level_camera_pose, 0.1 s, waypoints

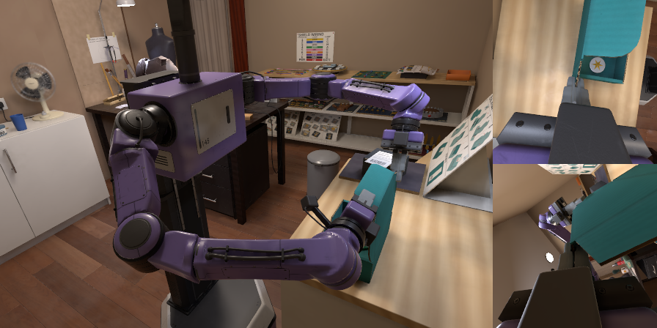R 233 369 543, 56 0 83, -28 94 19, 7. L 375 412 702, -25 85 -46, -83 6 56, 2. Base. Camera 573, -3 44 90, 100 7 0
R558592386556500583472594519007 L594603425475585454417506556002 B500500500

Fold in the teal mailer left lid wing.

R558594386556500583487599509000 L594603425475585454417506555000
